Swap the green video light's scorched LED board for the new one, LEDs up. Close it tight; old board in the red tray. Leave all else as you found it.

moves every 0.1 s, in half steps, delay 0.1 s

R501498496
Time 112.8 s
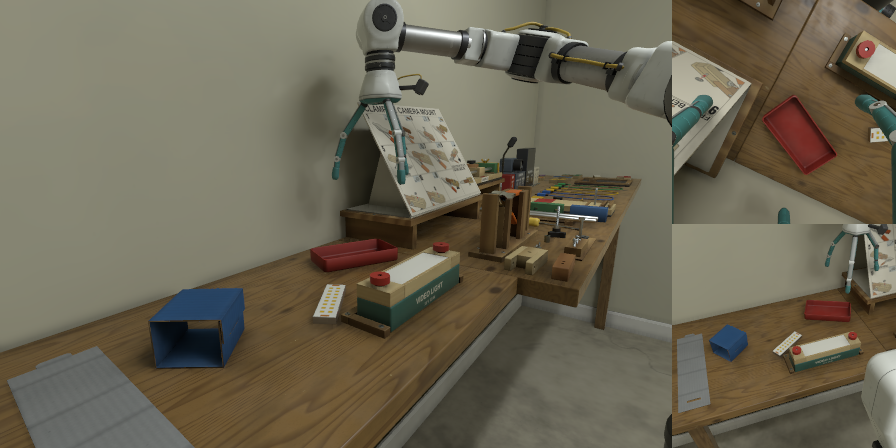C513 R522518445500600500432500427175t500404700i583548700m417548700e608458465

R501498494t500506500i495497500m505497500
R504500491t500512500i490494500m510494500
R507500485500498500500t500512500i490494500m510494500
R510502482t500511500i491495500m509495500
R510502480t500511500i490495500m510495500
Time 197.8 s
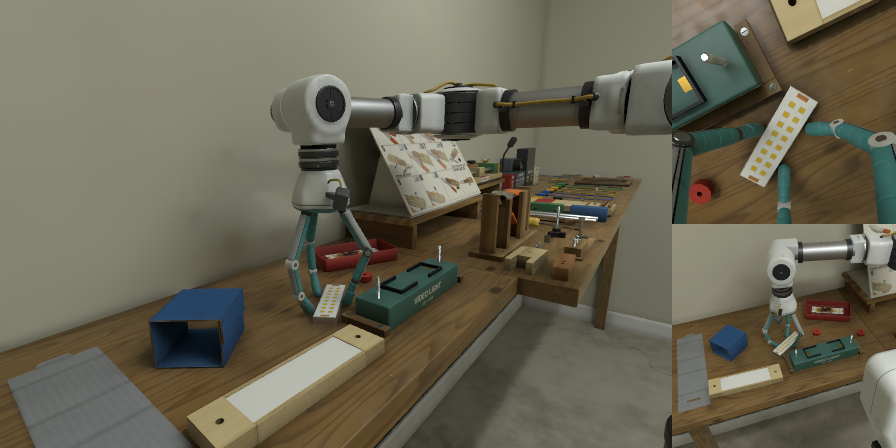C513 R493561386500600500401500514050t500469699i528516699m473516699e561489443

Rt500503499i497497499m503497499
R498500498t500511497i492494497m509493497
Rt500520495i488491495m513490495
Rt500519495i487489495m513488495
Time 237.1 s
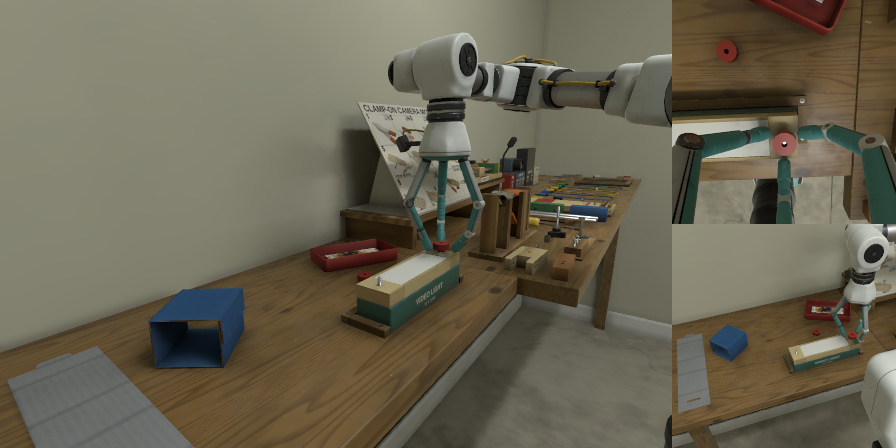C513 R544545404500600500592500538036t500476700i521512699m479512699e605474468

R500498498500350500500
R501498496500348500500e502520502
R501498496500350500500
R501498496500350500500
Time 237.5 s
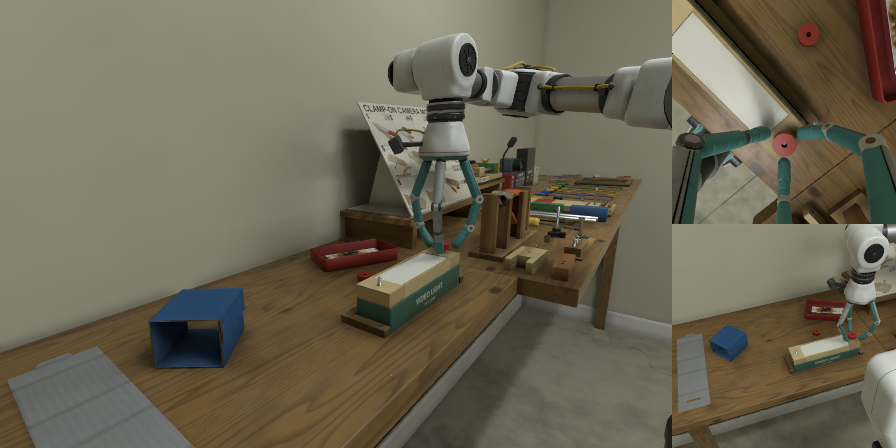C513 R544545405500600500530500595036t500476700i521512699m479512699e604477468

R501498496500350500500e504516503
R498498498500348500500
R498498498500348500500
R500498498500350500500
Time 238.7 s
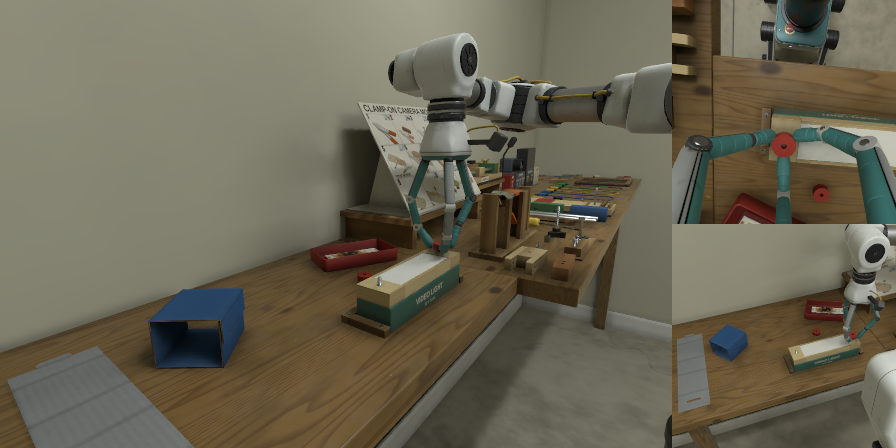C513 R544545404500600500409500459024t500482700i516509700m483509700e603485468

Rt500518492i480488491m522488490
Rt500519493i479488491m524487490
R498498498502526500500i479488491m524487490e506492501
R498496498502572500500
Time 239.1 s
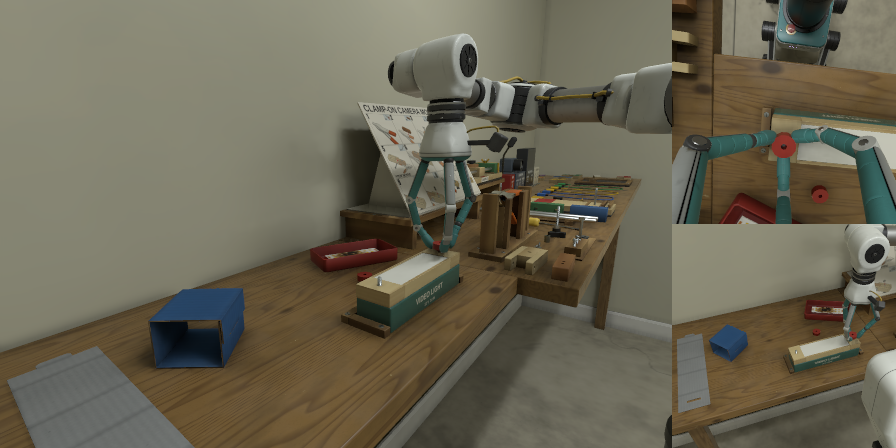C513 R544545404500600500409500459021t500484699i514508698m484509699e603485468

R498496498500614500500
R498496498500638500500i478491491m522485490e510486502
R498498498500648500500
R500498498500650500500
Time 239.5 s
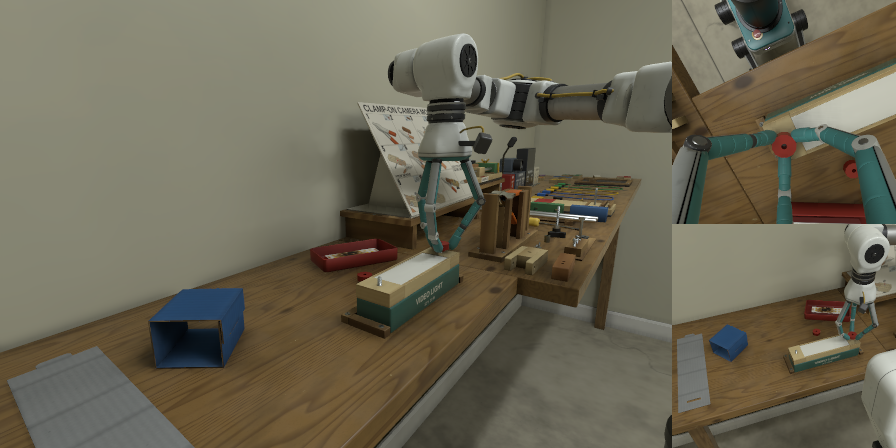C513 R544545405500600500402500520021t500484699i515507698m485509699e603483468

R501498496500652500500e512486502
R500498498500650500500
R501496496500650500500
R503498496500650500500i477491491m522484490
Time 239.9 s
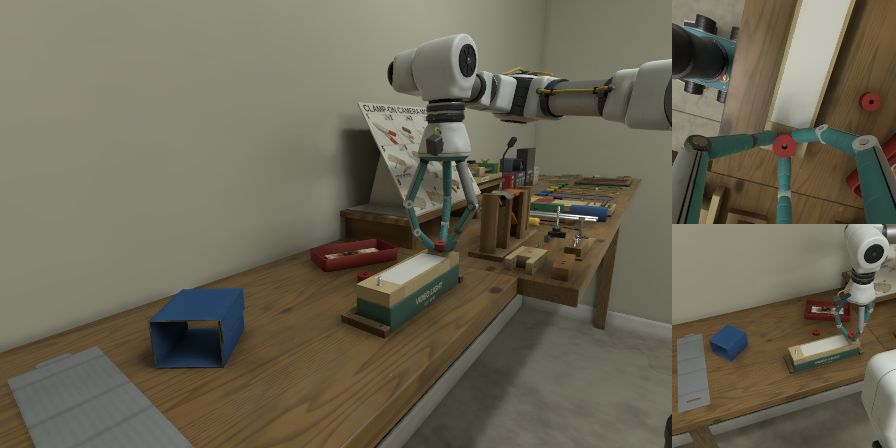C513 R543545404500600500453500588021t500485699i515508698m485510699e604480468

R502498498500652500500e514484503
R502498498500652500500
R502496498500652500500
R503498496500650500500
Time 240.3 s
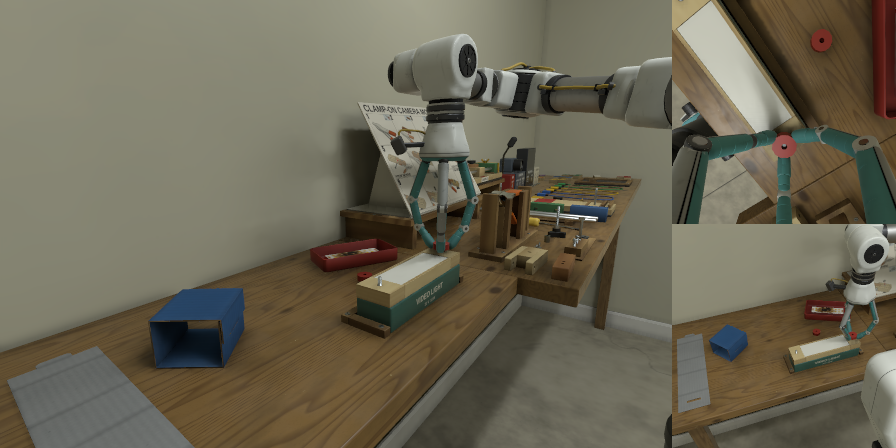C513 R543545405500600500538500593021t500485699i515508698m485509699e605477468

R503498496500650500500e508484500
R501498496500650500500m522483490
R501498496500650500500
R501498496500652500500e507478497
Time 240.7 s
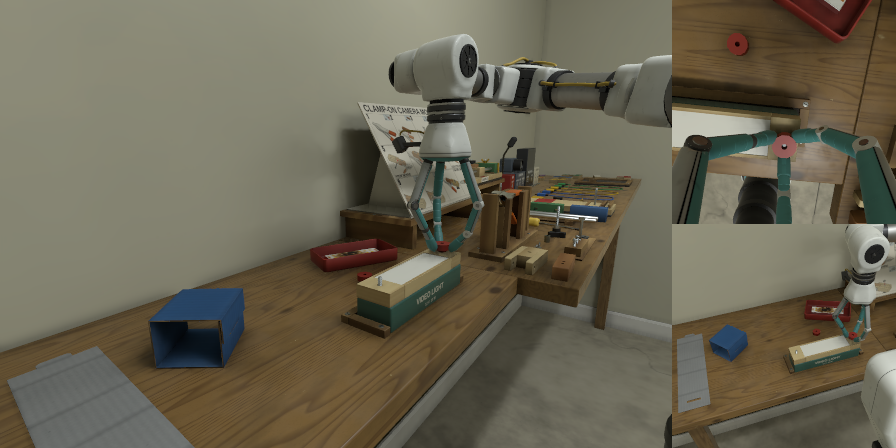C513 R544545405500600500595500531020t500485699i514508698m484509699e605475468

R499498496500652500500
R499498496500652500500
R499496496500650500500
R499498496500650500500e507480497
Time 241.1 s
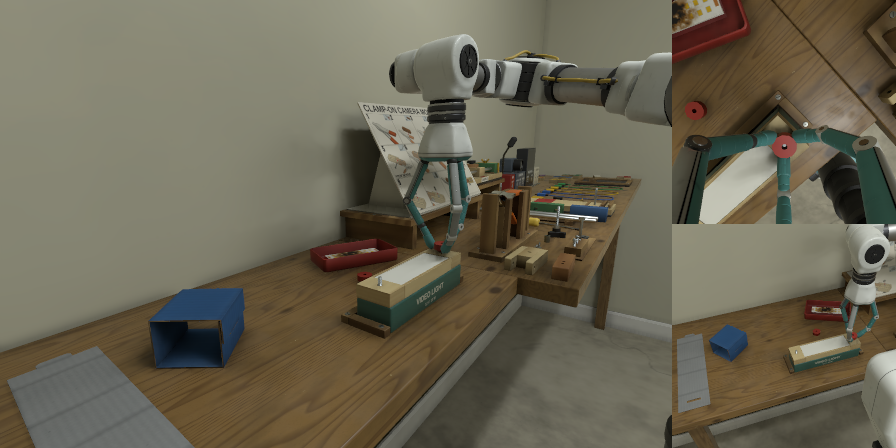C513 R544545405500600500590500456021t500485699i514508698m484509699e606471468

R499498496500650500500
R497498495500650500500
R497498495500652500500t500509497i488495496m511492495e507478495
R497498495500652500500t500501500i499500500m500500501
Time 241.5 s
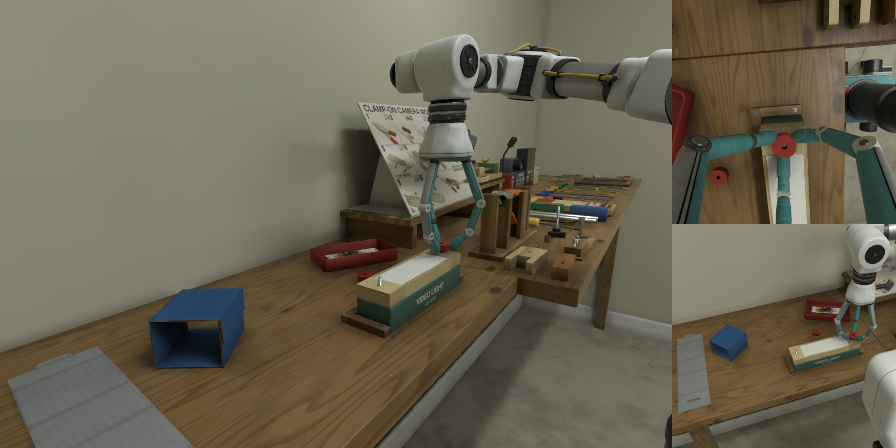C513 R544545405500600500513500401021t500484699i515508698m484509699e606468467

R497498495500626500500t500499500i501501500m499500500
R497498495500578500500t500499500i501501500m498500500
R498498498500508500500t500499500i501502500m498501500
R498498498500438500500t500498500i501502500m497501500
